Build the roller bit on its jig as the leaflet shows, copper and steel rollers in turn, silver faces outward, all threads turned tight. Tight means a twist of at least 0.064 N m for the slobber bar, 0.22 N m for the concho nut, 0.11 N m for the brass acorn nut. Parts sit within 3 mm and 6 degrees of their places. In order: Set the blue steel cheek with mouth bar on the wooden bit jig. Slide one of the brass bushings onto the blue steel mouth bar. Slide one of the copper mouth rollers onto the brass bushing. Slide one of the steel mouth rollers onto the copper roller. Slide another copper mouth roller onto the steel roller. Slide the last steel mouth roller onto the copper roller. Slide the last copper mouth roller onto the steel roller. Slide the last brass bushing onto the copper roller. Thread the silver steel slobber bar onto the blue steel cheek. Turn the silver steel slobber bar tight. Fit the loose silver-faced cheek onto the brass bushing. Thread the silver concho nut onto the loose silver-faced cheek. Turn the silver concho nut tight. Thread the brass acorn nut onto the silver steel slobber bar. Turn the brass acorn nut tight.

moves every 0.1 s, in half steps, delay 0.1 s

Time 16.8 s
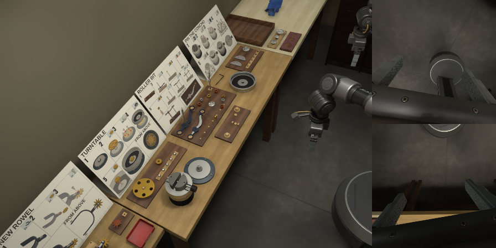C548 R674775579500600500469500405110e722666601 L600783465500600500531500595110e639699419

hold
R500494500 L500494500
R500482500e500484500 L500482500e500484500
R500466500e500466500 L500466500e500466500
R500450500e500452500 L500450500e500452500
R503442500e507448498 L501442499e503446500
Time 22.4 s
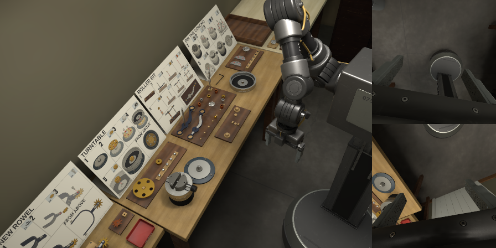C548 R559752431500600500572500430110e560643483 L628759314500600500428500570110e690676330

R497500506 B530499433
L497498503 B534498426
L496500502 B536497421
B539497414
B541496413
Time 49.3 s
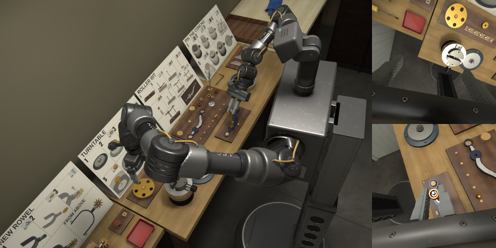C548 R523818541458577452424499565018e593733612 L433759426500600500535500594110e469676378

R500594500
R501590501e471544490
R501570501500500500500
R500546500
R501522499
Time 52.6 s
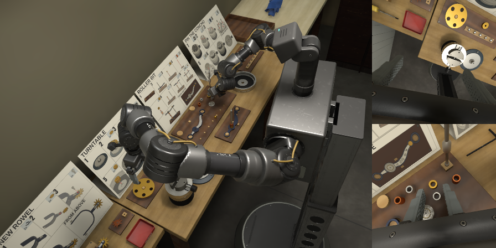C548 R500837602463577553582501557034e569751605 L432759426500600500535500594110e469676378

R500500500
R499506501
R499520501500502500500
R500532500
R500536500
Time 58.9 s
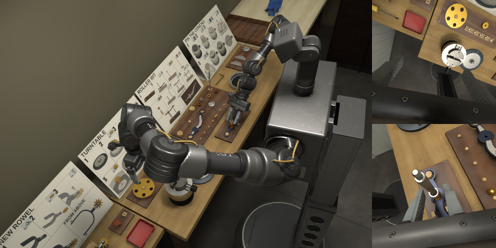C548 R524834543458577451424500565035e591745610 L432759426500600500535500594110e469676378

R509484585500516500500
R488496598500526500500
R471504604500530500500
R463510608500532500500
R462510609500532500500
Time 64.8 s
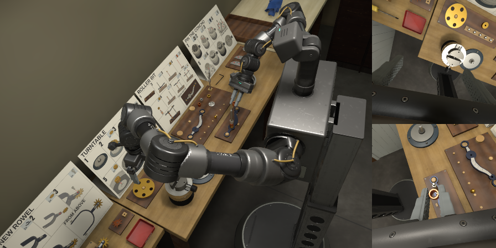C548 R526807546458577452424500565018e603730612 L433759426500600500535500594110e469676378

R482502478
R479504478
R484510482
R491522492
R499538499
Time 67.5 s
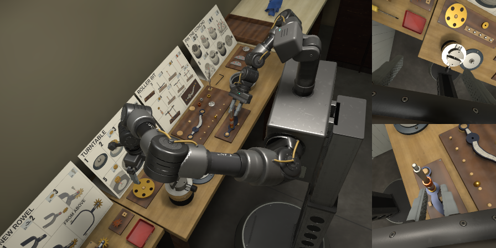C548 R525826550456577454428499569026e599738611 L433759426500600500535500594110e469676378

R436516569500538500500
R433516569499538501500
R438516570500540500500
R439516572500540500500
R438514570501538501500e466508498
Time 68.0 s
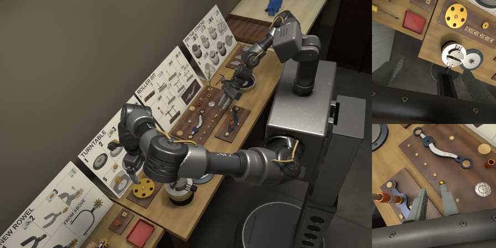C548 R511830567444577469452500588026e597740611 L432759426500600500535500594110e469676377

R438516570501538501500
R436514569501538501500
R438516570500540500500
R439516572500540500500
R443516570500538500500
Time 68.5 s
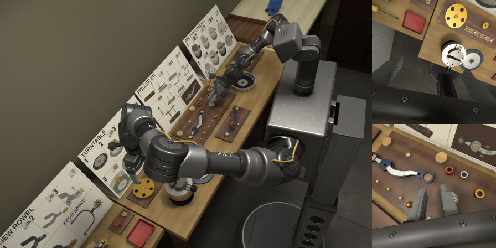C548 R495833584437576489483500599026e588744610 L432759426500600500535500594110e469676377

R446514564501534501500
R455512554501530501500
R472506534500520500500
hold
hold
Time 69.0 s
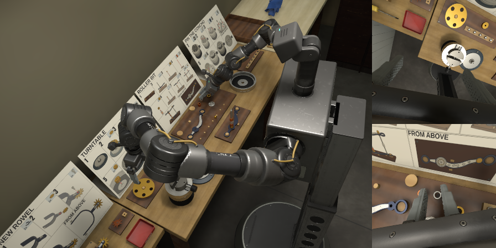C548 R483837598436576505509501600026e579748608 L432759426500600500535500594110e469676377

hold
R501500499
hold
hold
hold
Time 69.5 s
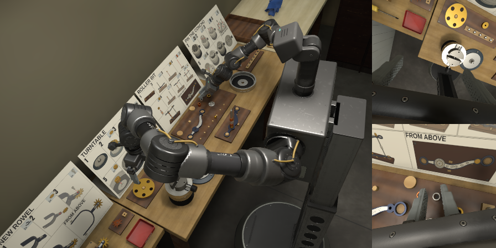C548 R483837599436576506510500599026e578748608 L433759426500600500535500594110e469676378

hold
R501514499
R500530497
R500540497501500499500
R500538500
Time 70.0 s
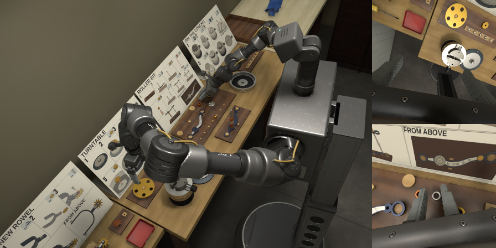C548 R483840598436576506510500600026e578749607 L433759426500600500535500594110e469676378

R500532500
R500526500
R500514500
R501504501
hold
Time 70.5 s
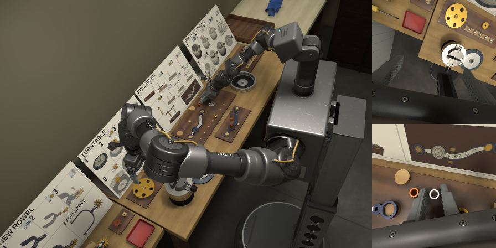C548 R483847598436577507510500600026e576754605 L433759426500600500535500594110e469676378

R501500499500500500474
R500500500
hold
hold
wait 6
R503478500e505482507
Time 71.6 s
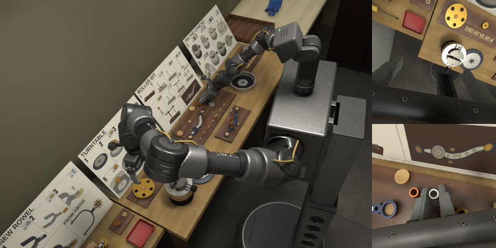C548 R483847598436577507510500600018e576754605 L433759426500600500535500594110e469676378

R504454496500498500500e510470512
R515434481500488500500e529456519
R531432461500478500500e542456520
R546436444500470500500e550454519
R554440436500464500500
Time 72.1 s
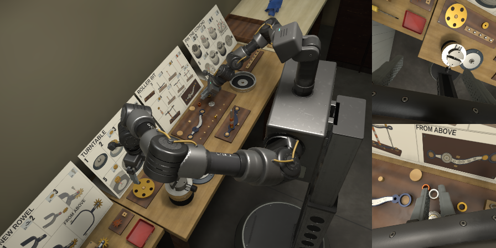C548 R487834594436577501501499600018e580746609 L432759426500600500535500594110e469676378

R560444430500460500500
R558444428499460499500
R559446427499460499500
R558444428499460499500
R561444428499460501500
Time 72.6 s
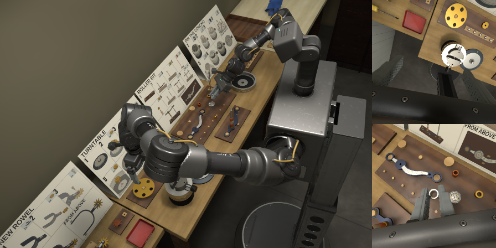C548 R501821577439577481469499595018e593737612 L432759426500600500535500594110e469676378

R558444428499460501500
R562450427499460499500
R561456425499460499500
R562468421499460499500
R561478420500460500500
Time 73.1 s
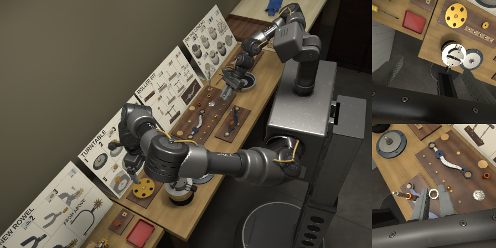C548 R516808559448577462440499580018e603732612 L433759426500600500535500594110e469676378

R552490429500466500500
R542496443499474499500
R523500467499486499500
R509500487
hold
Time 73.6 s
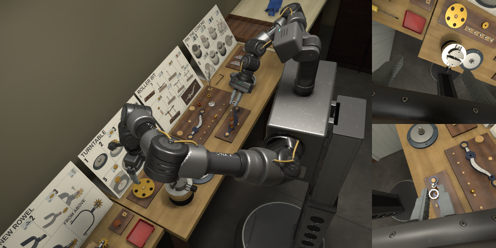C548 R526806546458577452424500565018e604731612 L433759426500600500535500594110e469676378

hold
R493502490
R485502481e470500503
R481504477
R481504480
R487514485
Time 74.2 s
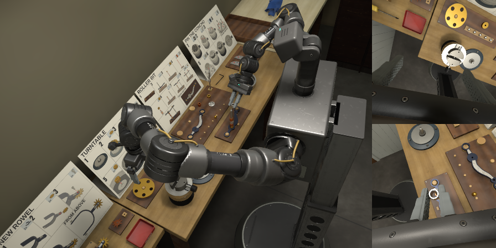C548 R524807543458577452424500565018e600732612 L433759426500600500535500594110e469676377

R494524495
R500536500
R501542501
R503554500
R500562500
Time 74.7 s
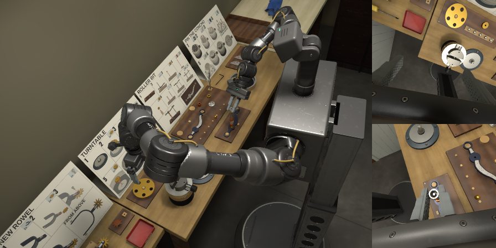C548 R522814541458577451424500565018e596735612 L433759426500600500535500594110e469676377

R500552500
R500536500
hold
R501506499
hold
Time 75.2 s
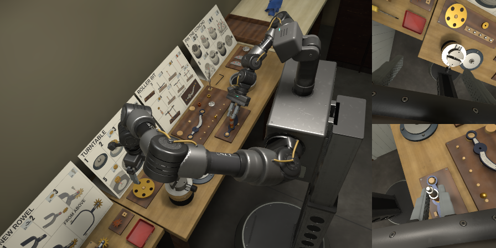C548 R522824541458577451424500565018e593741611 L432759426500600500535500594110e469676377

R500500500
hold
R500500500500500500516
hold
hold
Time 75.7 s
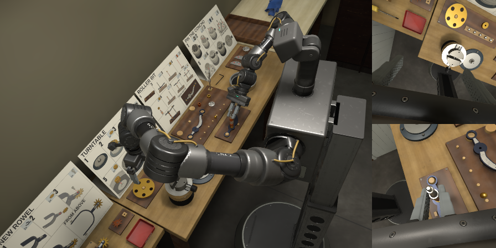C548 R522824541458577452424500565023e594741611 L432759426500600500535500594110e469676377

hold
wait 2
R515488516
R524480539
R507488566500508500500
R475506583500514500500
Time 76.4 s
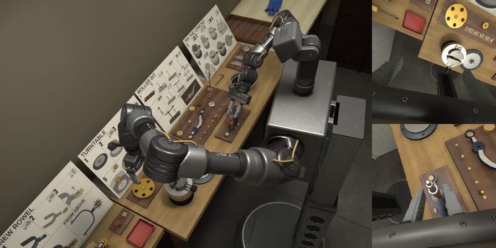C548 R525822544458577452424500565034e598739611 L432759426500600500535500594110e469676378

R444524590500520500500
R424534588500522500500e465508500
R414536581500524500500e449512499
R411532578500524500500
R408528576500524500500
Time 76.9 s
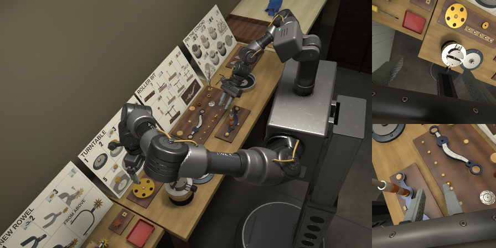C548 R512828565451577458435500576034e595739611 L432759426500600500535500594110e469676377

R408526573501524501500
R404526572501524501500
R405526570501524501500
R417522560501520499500
R435516549501516499500
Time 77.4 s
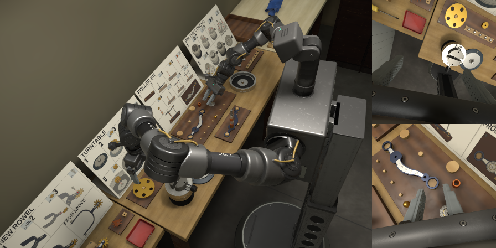C548 R489834583444576468452500587034e580745609 L433759426500600500535500594110e469676377

R463508528501510501500
R486502512501506501500
hold
hold
hold
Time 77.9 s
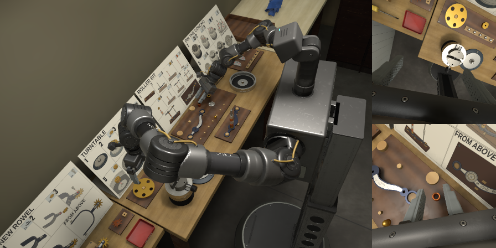C548 R480836589441577473459500591034e573747607 L433759426500600500535500594110e469676378

R499516499
R500530497
R500540497
R500536500
R501532499
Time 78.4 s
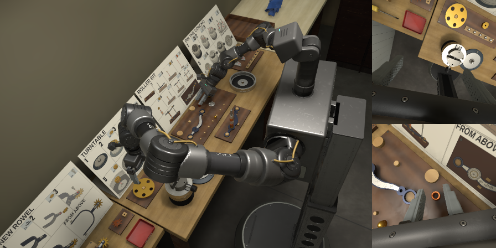C548 R480841589441577474459500591034e572750606 L432759426500600500535500594110e469676378

R500526500
R501516499
R500506500
hold
R500498500500500500466
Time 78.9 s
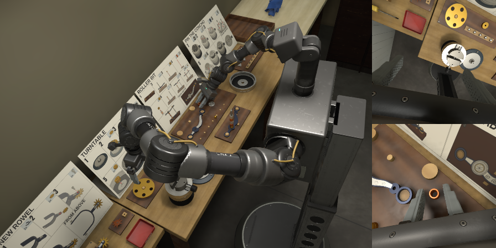C548 R480847589441577474459500591034e570753604 L432759426500600500535500594110e469676378

R500500500
hold
hold
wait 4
R501476499
R505452494
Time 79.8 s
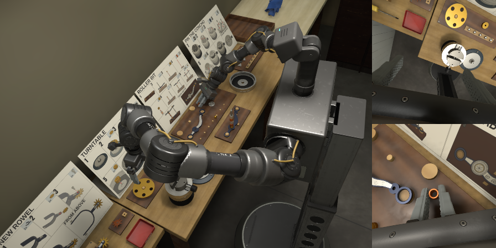C548 R480847589442577474459500591018e570753604 L432759426500600500535500594110e469676378

R523432481500494500500
R547432461500488500500e545450525
R564434445500482500500
R573438436500480500500
R575442433499478499500
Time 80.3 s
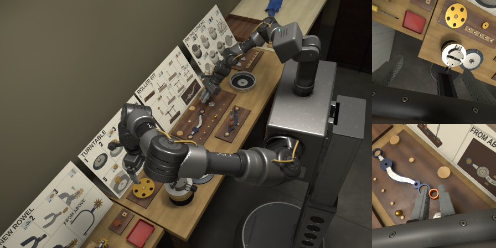C548 R487833583443577471453499588018e579744609 L432759426500600500535500594110e469676378

R575442433499478499500
R577444432499478499500
R579444432499478499500
R579444432497478500500
R577444432499480501500
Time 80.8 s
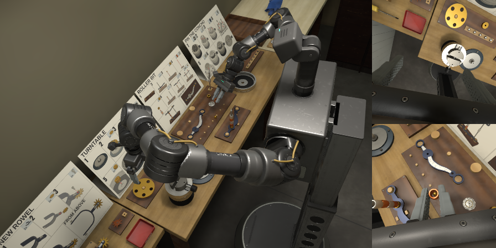C548 R506819567450577461438499579018e594736612 L432759426500600500535500594110e469676378

R575448428500480500500
R572456425499478499500
R557470433499482499500
R540486445499486499500
R521496468
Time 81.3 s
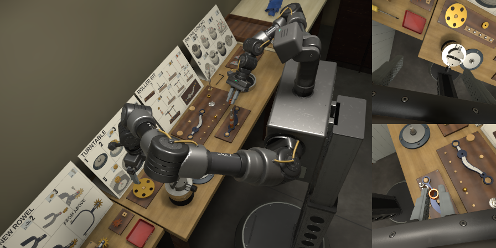C548 R524807550456577453426499567018e604731612 L433759426500600500535500594110e469676378

hold
hold
hold
hold
R493502490e482494502
R484502482e469502501
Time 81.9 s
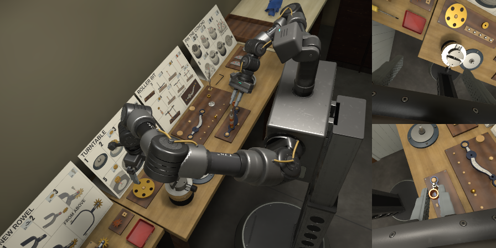C548 R526807546458577451424500565018e604732612 L433759426500600500535500594110e469676378

R478502477e463508501
R482506478e467510500
R488516486
R497528494
R501542499
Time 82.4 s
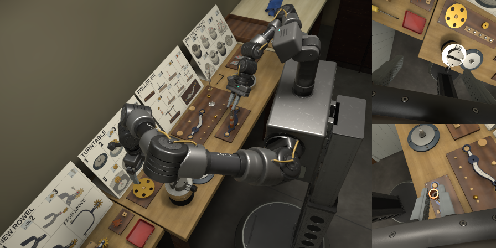C548 R522808541458577451424500565018e597733612 L432759426500600500535500594110e469676378

R501546499
R501546501
R501534501
R500520500
hold
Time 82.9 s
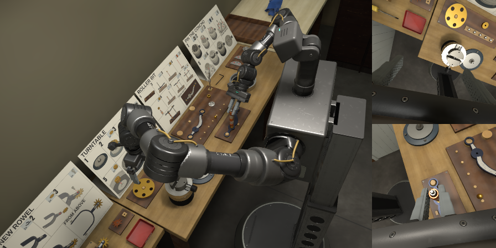C548 R523818541458577451424500565018e595738612 L432759426500600500535500594110e469676377

hold
hold
hold
R500500500500500500516
hold
hold
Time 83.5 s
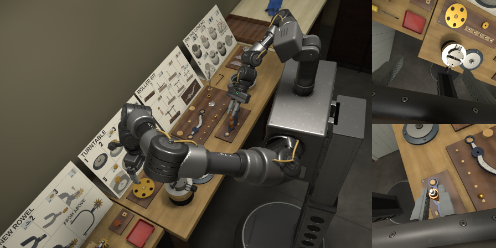C548 R523819541458577451424500565018e595738612 L432759426500600500535500594110e469676378

hold
hold
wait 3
R515488516
R524480536
R518484560500510500500
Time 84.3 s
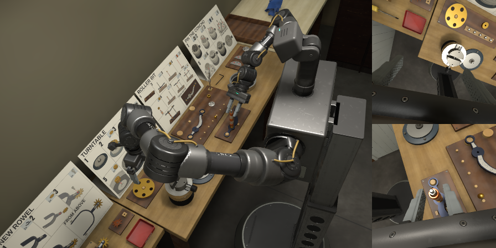C548 R523819542458577451424500565034e596738612 L432759426500600500535500594110e469676377

R497500577500520500500
R472516589500532500500
R453528592500536500500
R444536593500540500500
R443536594500540500500
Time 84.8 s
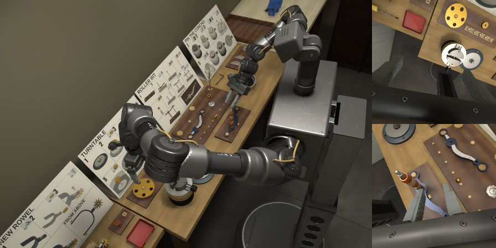C548 R521819561450577460437500578034e605735612 L433759426500600500535500594110e469676377

R446534594501540501500e477510501
R447534595501542501500
R446536594501542501500
R445536591500540500500
R446536594500540500500
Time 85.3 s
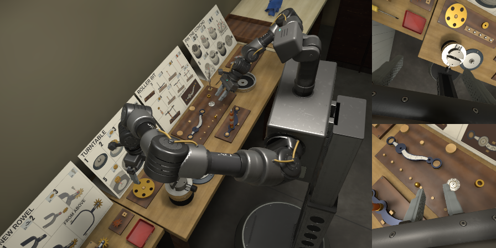C548 R507828584439577479467500594034e599738611 L433759426500600500535500594110e469676377

R448534594501540499500
R454530582503536500500
R462524568501530501500
R478516542501520501500
hold
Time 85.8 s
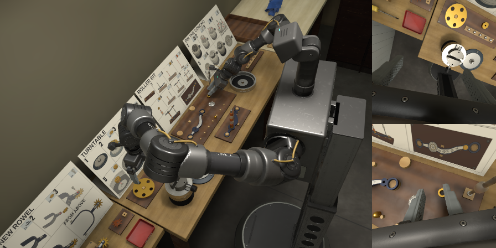C548 R495836605436577498497500600034e590744610 L432759426500600500535500594110e469676377

hold
hold
hold
R500514500
R499528499
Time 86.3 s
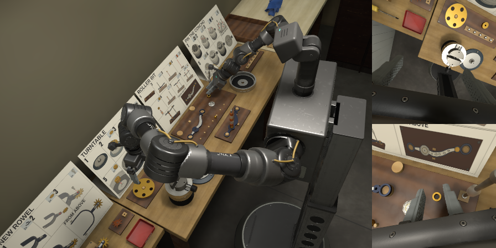C548 R494837607436576501501500600034e589745610 L433759426500600500535500594110e469676378

R500538497
R500536500
R501534499
R500526500
R501516499
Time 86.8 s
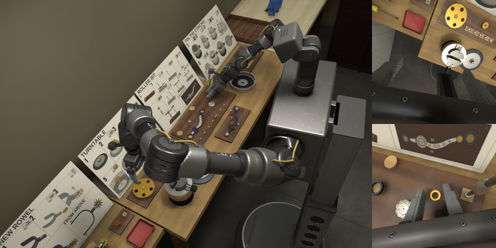C548 R494845607436576501501500600034e586750608 L432759426500600500535500594110e469676378

hold
hold
R500498500500500500466
R500500500
hold
hold
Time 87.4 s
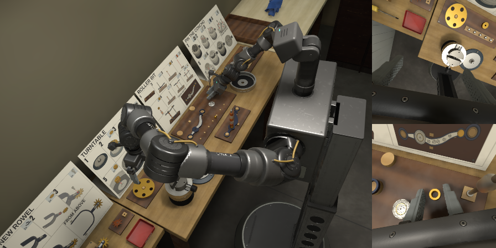C548 R494847607436576501501500600030e585751608 L433759426500600500535500594110e469676378

hold
hold
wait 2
R501476499e502478507
R507452493500498500500e516462512
R519432474500488500500e536456514
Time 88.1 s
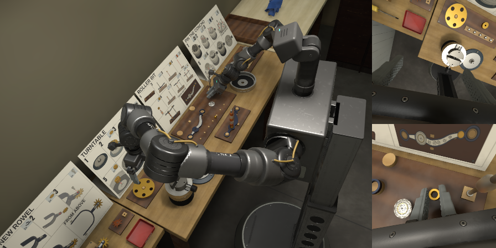C548 R494844607435576501501500600019e585750608 L432759426500600500535500594110e469676378

R539430449499476499500e553456514
R551432430500466500500
R561440420500462500500
R563444411500460500500
R559446407499458499500
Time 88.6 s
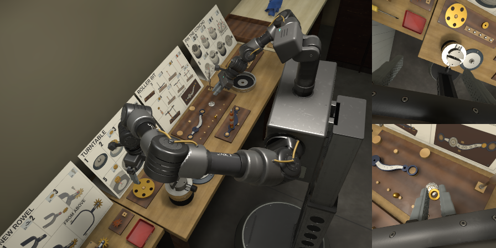C548 R505828592437577487478499598019e597739611 L433759426500600500535500594110e469676378

R553448402499458499500
R547452399497458500500
R543454395497458500500
R540454392500458500500
R540454390500458500500
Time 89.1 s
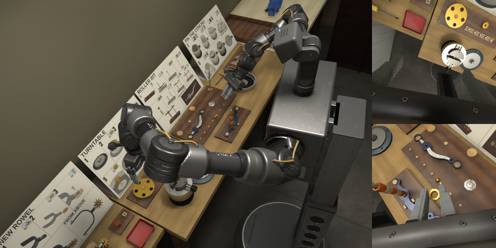C548 R518815566447577464444499583019e607733612 L433759426500600500535500594110e469676378

R540458392499460499500
R535464407499466499500
R528470425499472499500e476492502
R515482457500482500500
hold
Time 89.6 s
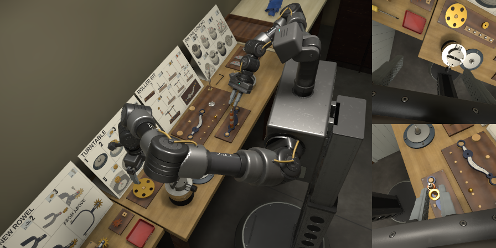C548 R526807546457577452425500566019e604732612 L433759426500600500535500594110e469676378

hold
hold
hold
R494500492
R487502482
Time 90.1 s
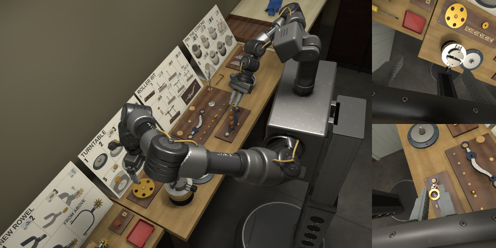C548 R526807545458577451424500565019e603731612 L433759426500600500535500594110e469676378

R482504478
R482506481
R488516489
R497528497
R503534500
